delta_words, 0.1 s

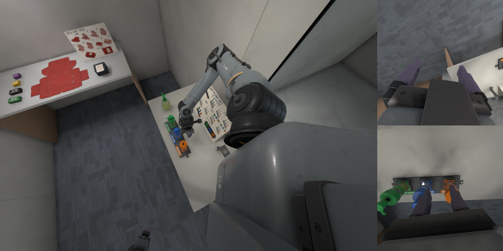R -9 859 321, 0 100 0, 56 0 -83, 46. L -194 757 -264, 0 100 0, 18 0 98, 94. Base. Head -80 66. Camera 1071, 0 91 41, 100 0 0

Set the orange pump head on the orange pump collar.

R right 46 down 9 near 23 ccw 4 L right 0 E501500
